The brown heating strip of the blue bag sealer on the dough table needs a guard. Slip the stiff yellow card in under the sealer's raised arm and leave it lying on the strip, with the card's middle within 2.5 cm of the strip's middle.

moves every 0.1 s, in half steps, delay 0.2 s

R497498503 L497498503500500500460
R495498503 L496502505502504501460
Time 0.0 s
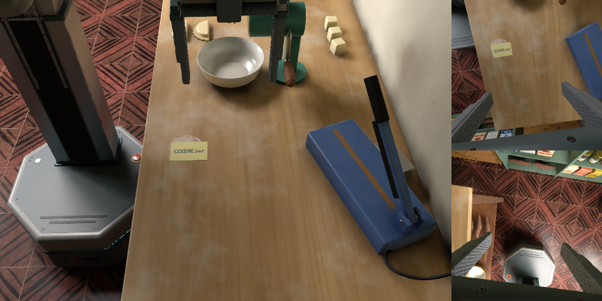C551 R390614327500600500400500498128e317564368 L502610379500600500600500502128e418548373

R489496503 L494506506504510501460
R479494502 L490514512507518504461
R466492502 L487522515511526505500
R453490502 L484530518515534507500
R443488501 L481534521517538507500
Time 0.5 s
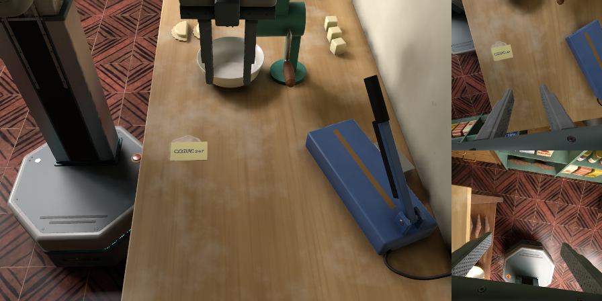C551 R388614327500600500400500498128e315564368 L501612380499600503600501496049e417548373

R434486503e440480496 L480536523518542510500
R426484502e434476498 L480538525518544510500
R422482501e429478501 L482540526518544510500
R418482500 L482540526519544508500
R418484502 L482540524519544508500
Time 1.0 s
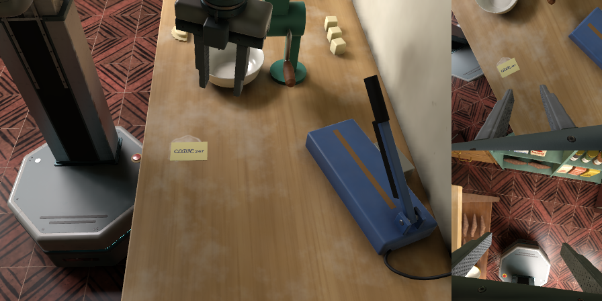C551 R376612326500600500400500498128e304562367 L498620384495599515595509470049e417553371

R416484499 L484538524520544508500
R420484500e432480508 L484538524520544510500
R426484502e436476512 L484538524520544510500
R434484503e444478512 L484538524518544510500
R441488503 L484538524518544510500
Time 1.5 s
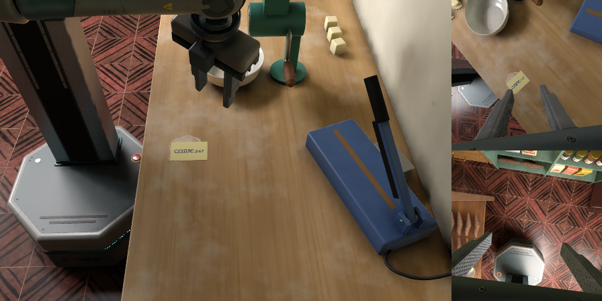C551 R360609326500600500400500498128e289559367 L495628388496595530580521444049e413559370

R451490502 L484538524518544510500
R464492501 L487538523520544508500
R479494502 L487538523520544508500e465536498
R489496503 L488540524519544508500
L487538523518544510500
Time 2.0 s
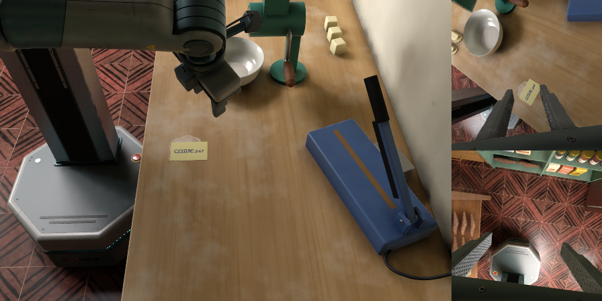C551 R350607326500600500400500498128e279556369 L492636393501590543558534426049e408566369

L487538523518544510500
L487538523520544510500
L487540521520544510500
L489540522518544510500
L487540521518544510500
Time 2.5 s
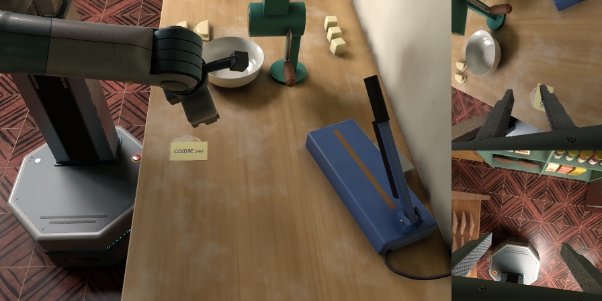C551 R349607326500600500400500498128e278556369 L490644397510584553531548418049e400573369

L489540522519546508500
L487540521519546508500
L488542519519544508500e453532511
L488542519520544510500e457532512
L488544519520544510500e459530512
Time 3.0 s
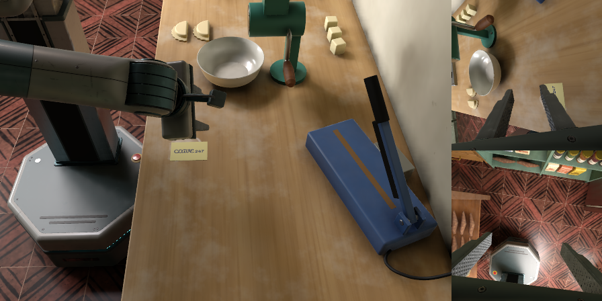C551 R349607326500600500400500498128e278556369 L488653401523578558502560420049e391580370

Re505506497 L490544520520544510500e465506510
Re505506497 L490550520518544510500e477480507
L488554519518544510500e488468505
L486558517516540509500e491476503
L487560515515534507500e493492502
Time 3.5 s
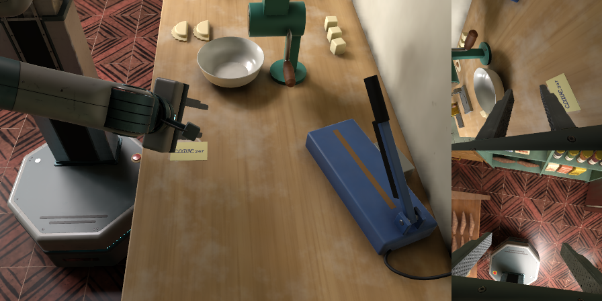C551 R349607326500600500400500498128e278556369 L486662405536572560474569432049e383583372

L490552512509526505500e497508501
L493540510507520504500e496508501
L496526507
hold
L499506504
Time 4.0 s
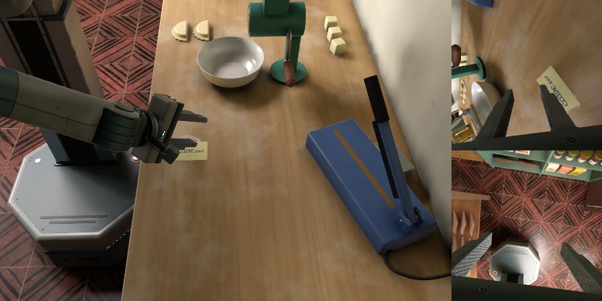C551 R349607326500600500400500498128e278556369 L483673407545568558459573446049e382581373

hold
hold
L499498502
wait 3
R498496506 L499496504
hold
hold
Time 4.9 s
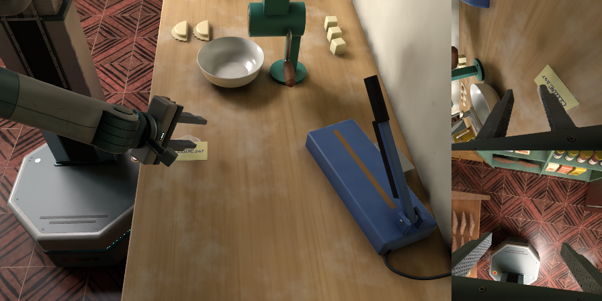C551 R349607326500600500400500498128e278556369 L483674407545568557458573447049e382581373

hold
L501498503
R501498503
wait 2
L500502500
L501506498
L501510496500502500500
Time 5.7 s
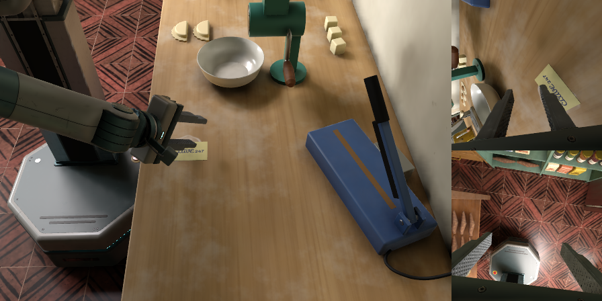C551 R349607326500600500400500498128e278556369 L483674407545568557458573447049e382581373

L501512496
L501512496
L501512498
L503512499
L502512501
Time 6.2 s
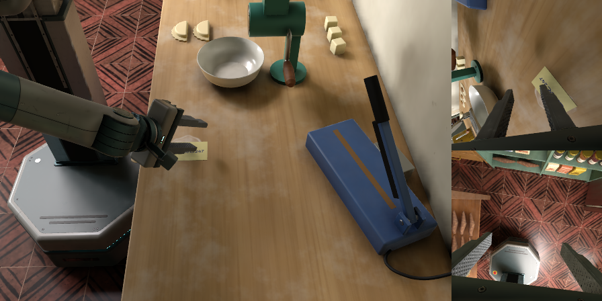C551 R349607326500600500400500498128e278556369 L483676406546568557457573447049e382582373

L502512501
L499512502
L499514502
L499498502
hold
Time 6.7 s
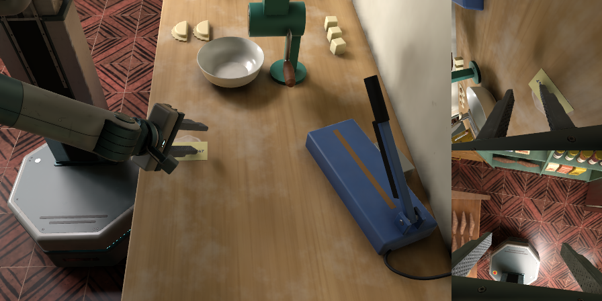C551 R349606326500600500400500498128e278556369 L484678406546568557457573447048e383584372

hold
hold
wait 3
L499502497
L496502492
L491504482
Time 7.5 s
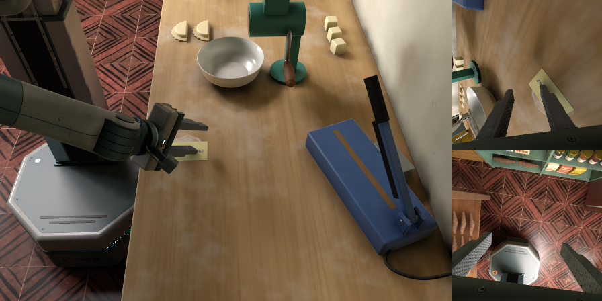C551 R349606326500600500400500498128e278556369 L484678406546568557457573447049e383584372

L487504469
L478504449
L471504432
L465504418
L462504413
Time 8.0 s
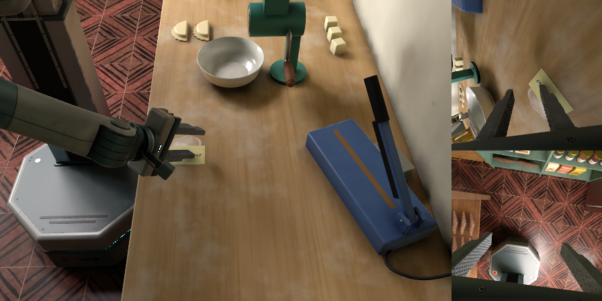C551 R349606326500600500400500498128e278556369 L482678402546568557457573447047e381585373

L461504410
L461504410
L461506410
L461506410
L463506411
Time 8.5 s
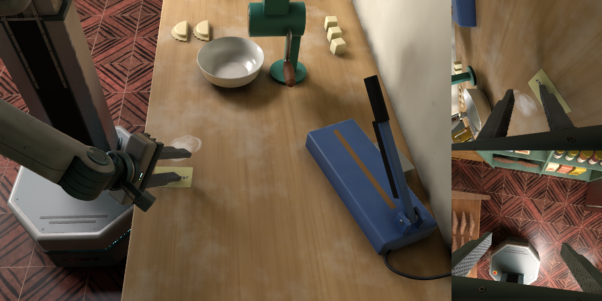C551 R349606326500600500400500498128e278556369 L475678385546568558458574447047e379583374

L461506410
L461506410
L461506410
L465504418
L468506427
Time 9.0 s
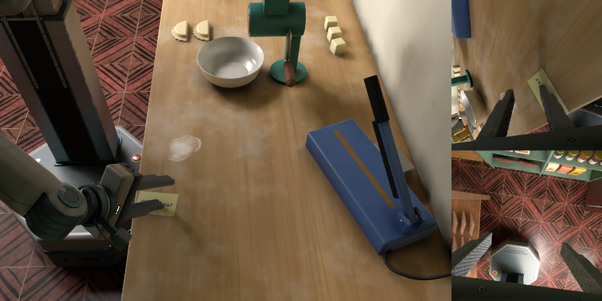C551 R349606326500600500400500498128e278556369 L467678368546567558458574447047e380586373

L474506442
L480506456
L487506473
hold
hold
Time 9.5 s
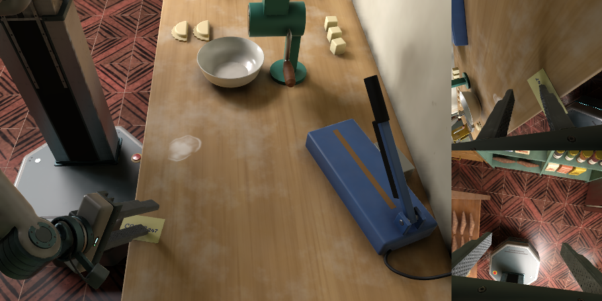C551 R349606326500600500400500498128e278556369 L461678354546567558458574448047e384590372

hold
hold
L497490497
L493476496497502501500
L474468490500504500500e486476504
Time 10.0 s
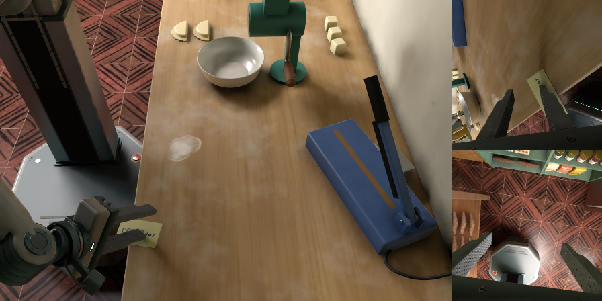C551 R349606326500600500400500498128e278556369 L460678352546568557458574447047e384590372

L454464486500506500500e487460502
L431474481501508498500e489452501
Re505506497 L422484474501510498500e496458501
L430506470501510498500e503488499
L447526469501510498500
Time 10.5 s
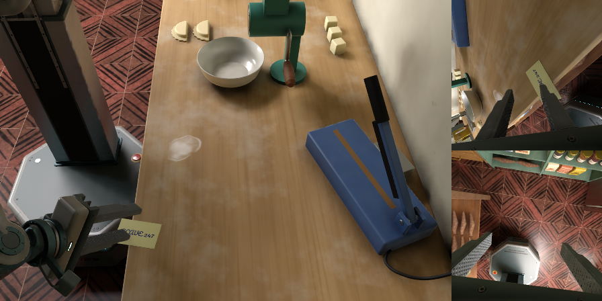C551 R349606326500600500400500498128e278555369 L453673349548568556456574449049e381583373

L470548476501510498500
L486562490502508501500
L505562506500506500500
L519552520500504500500
L532534533
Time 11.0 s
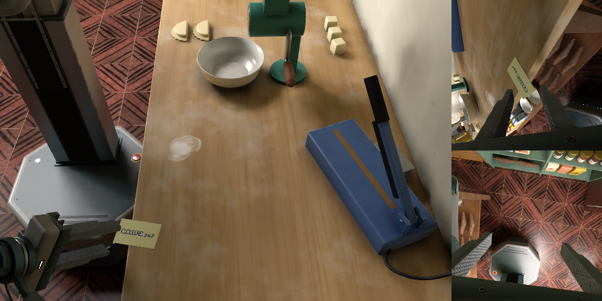C551 R349607326500600500400500498128e278556369 L444680344553566553453575453049e380585373

L538514539
L530496532
L519478520e505476497
L510454514e506458495
Re507502498 L509434511e505440497
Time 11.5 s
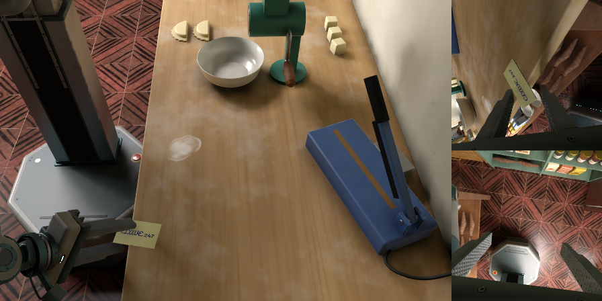C551 R349606326500600500400500498128e278556369 L450685349554566552453575453049e381588373

L509426511e505438497
L507430511e504440501
L506448508
hold
hold
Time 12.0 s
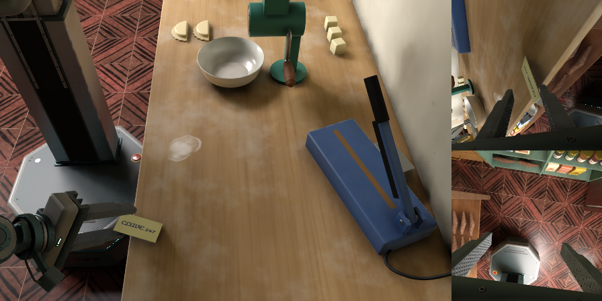C551 R349606326500600500400500498128e278556369 L451673351554567552453575453049e380577373

hold
hold
hold
L499498504500500500460
L499498502500500500460
L499498502500500500460
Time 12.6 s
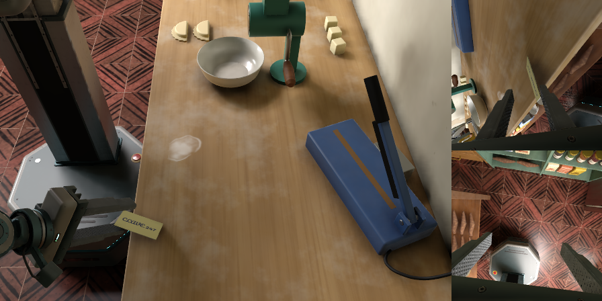C551 R349607326500600500400500498128e278556369 L452671351554566552453575453049e380573374

hold
L503496503
L507480504
L517462507500502500500e508472500
L540448514500506500500
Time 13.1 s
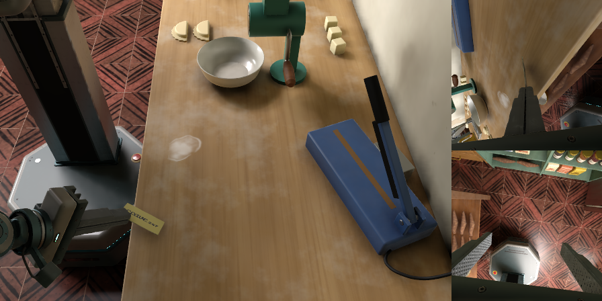C551 R349607326500600500400500498128e278556369 L452671351554566552453575453000e380573374

L568442523500512500500
L597444532501516498500
L618448537501518498500
L630456540503518499500e544466493
L636464542503520497500e554472489
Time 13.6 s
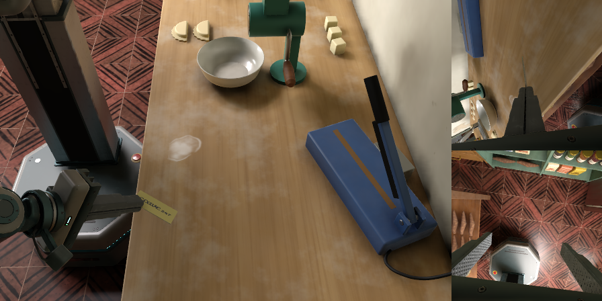C551 R349606326500600500400500498128e278556369 L461662354556566549451575456000e381565374

L639472543501520496500
L639478543501520496500
L639480543501520498500
L639482543501520498500
L639486543501520498500
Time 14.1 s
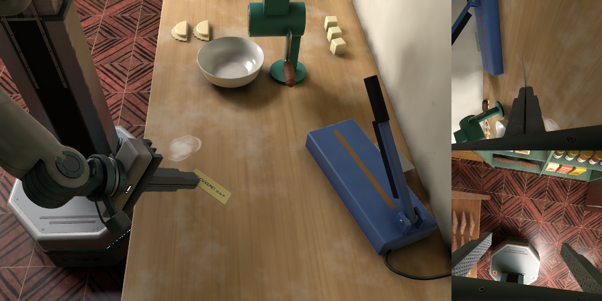C551 R349607326500600500400500498128e278556369 L488656362563565542447576463000e391559373

L641488544501520496500
L639488543501520496500
L639488543501520496500
L639490543501520496500
L639492543501520496500
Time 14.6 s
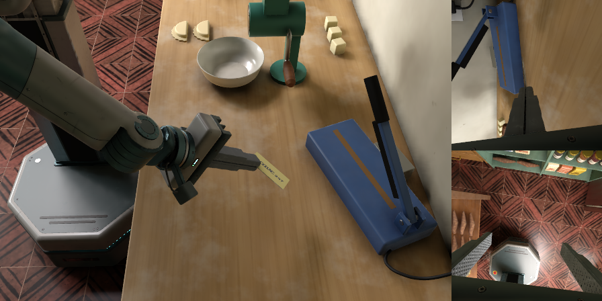C551 R349607326500600500400500498128e278556369 L517653370569564534443577472000e407558370

L639496543501518498500
L638498543501516498500
L629508542501512498500
L617516536501510498500
L596524530
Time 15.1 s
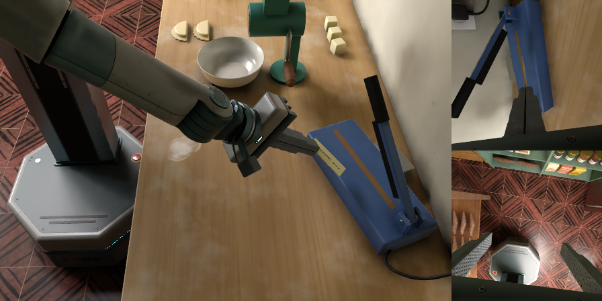C551 R349606326500600500400500498128e278556369 L545652378574562525441578480000e428559370

L575526523
L551526518501504498500
L529524513
L515514507
L505506504
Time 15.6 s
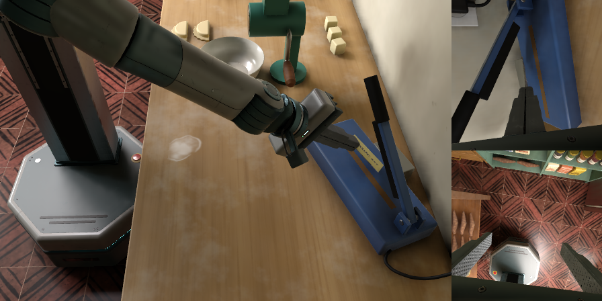C551 R350606326500600500400500498128e278556369 L564657383575562523441579483000e445565372

hold
hold
hold
L494504500498500499526
L487510500
L482520499
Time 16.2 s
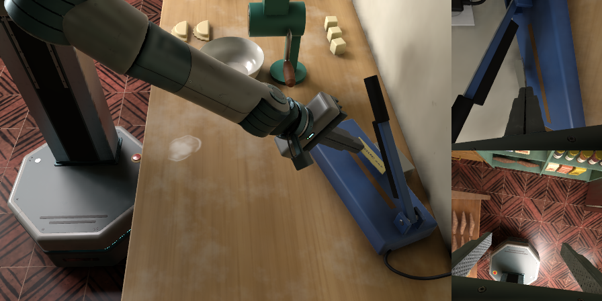C551 R350607326500600500400500498128e278556369 L566660384576561522441579484000e447567372

L478526495500500500500
L478528495
L478524495
L473514494
L464504493
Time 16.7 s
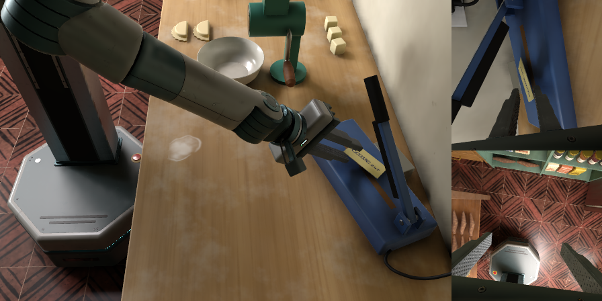C551 R350607326500600500400500498128e278556369 L564664383576561522441579483026e444571371

L451496489
L436486484
L417466478
L401448474
L394428471e404430500
